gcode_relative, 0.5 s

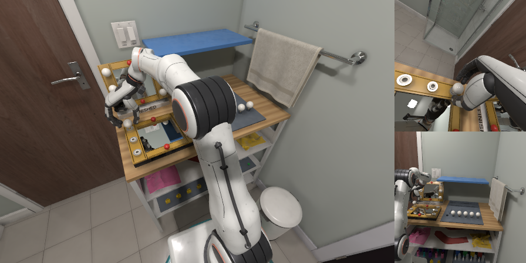R 649 247 94, 0 0 -100, 16 99 0, 49, tips 21 32 176, 34 102 178, 9 102 178, -14 57 94, -30 55 84. Base. Head -20 45. Camera 18 130 584, 67 -24 -71, -34 -94 0

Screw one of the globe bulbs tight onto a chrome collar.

G91 G1 X0.6 Y2.0 Z-0.9 A-0.1 B-0.1 C34.0 S27.6
M100 (thumb) 0.1 12.3 0.0
M100 (index) -0.5 -13.8 0.0
M100 (middle) 0.0 -13.0 0.0
M100 (ring) 0.1 -1.1 -0.3
